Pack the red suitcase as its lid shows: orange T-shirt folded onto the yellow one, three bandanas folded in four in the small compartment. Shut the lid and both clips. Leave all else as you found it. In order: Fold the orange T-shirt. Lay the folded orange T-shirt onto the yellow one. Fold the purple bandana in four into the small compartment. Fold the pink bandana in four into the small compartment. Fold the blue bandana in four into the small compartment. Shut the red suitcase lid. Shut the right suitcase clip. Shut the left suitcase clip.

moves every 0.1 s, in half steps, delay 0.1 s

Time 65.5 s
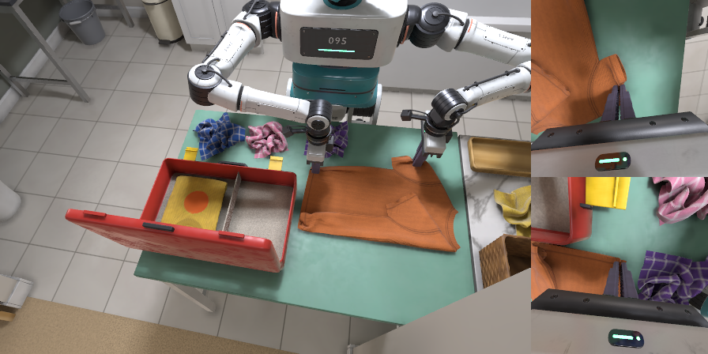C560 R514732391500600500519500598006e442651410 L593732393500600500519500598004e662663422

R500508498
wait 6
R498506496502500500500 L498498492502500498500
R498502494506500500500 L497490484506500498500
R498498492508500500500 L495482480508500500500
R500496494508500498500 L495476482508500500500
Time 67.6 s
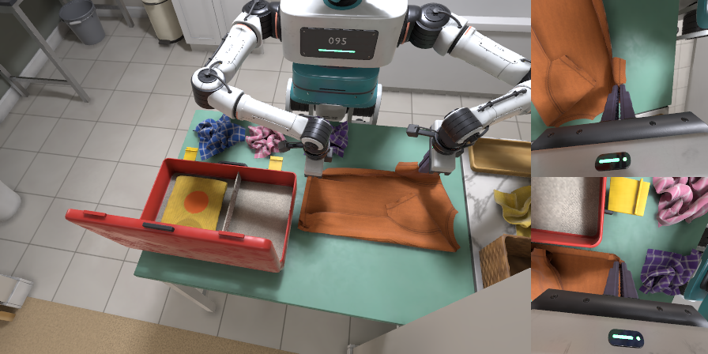C560 R513727387504598521518479596005e445652408 L590716378505598521518479596004e650663404

R499494490512500497500 L494480468512500497500e472474472
R499494490512500499500 L494484468512500497500e470474472
R499496490512500497500 L494494468512500497500e468476472
R497498490512500497500 L494504470512500497500e468484474
R497502490512500497500 L494512468510500497500
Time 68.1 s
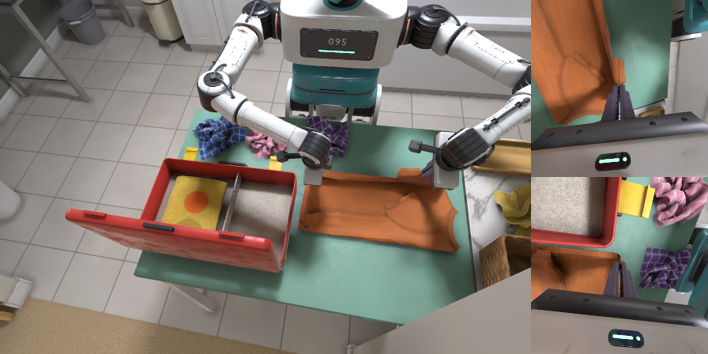C560 R512725384506595532518468593005e448654407 L588711370507594532517467593004e641656396

R497506490512500499500e510508497 L492516468510500497500e464486476
R497504490512500499500e520512495 L494518470512500497500e460478476
R499504490512498497500e524514493 L494516470512500499500e458482477
R500506492512498497500 L494520472510500499500e456490477
R498506492512500499500 L492522472510500497500e455496479
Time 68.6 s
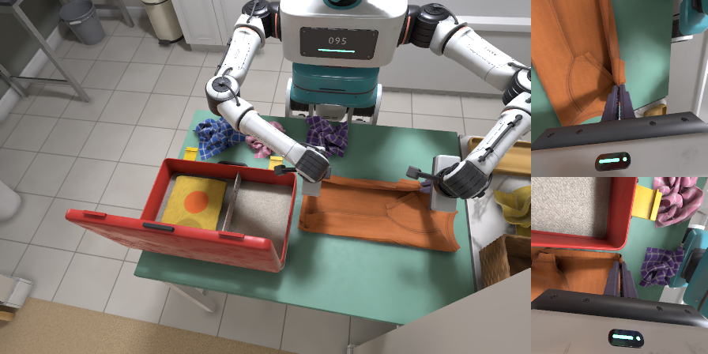C560 R512726381508590543516457589005e453657405 L586715362508590543517456588004e631653389

R498506492510500499500 L494522472510500497500e451496479
R500506492510500497500 L494522474508500498500
R498508492510500497500 L495522476508500498500
R500504492508500498500 L495520478508500498500
R500506494508500500500 L497522480508500498500
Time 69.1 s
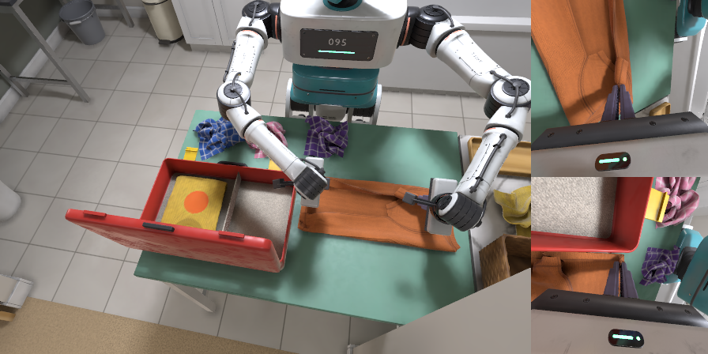C560 R511728379510585552515447584005e460661404 L585721354510585552516447584004e617653383

R500506496508500500500 L497520480508500498500
R498504496506500500500 L497518482506500498500
R498504496504500500500 L497514484504502500500
L500508492502502500500
R500502498502500500500 L500504498
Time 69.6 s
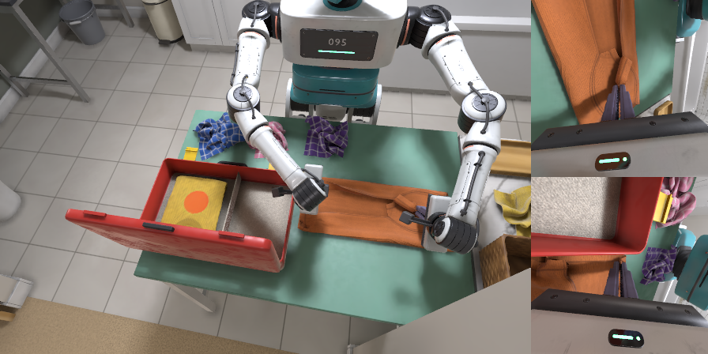C560 R511729378510581557515442580005e466663403 L584726349511581557515442580004e604659380

hold
R500500500
hold
L500500498
R500500496498500500500 L498500494
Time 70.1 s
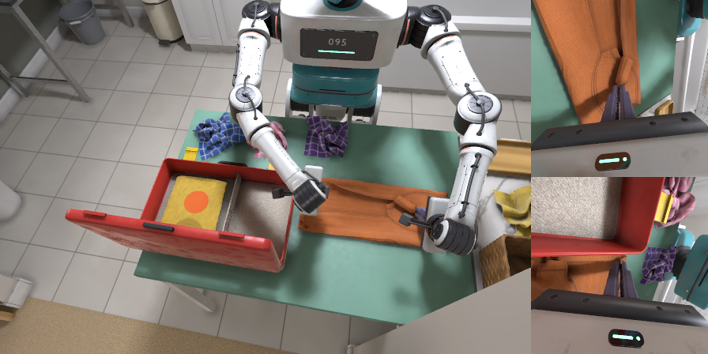C560 R511729378510581558515441579005e467664403 L584726349512581557515442580004e603660380

R497500490 L497502490498498500500
R497500488496500500500 L497502488496498500500
R497500488 L497502486494500502500
R497500490496500500500 L497502486
R497500490498500500511 L497502488496500500512
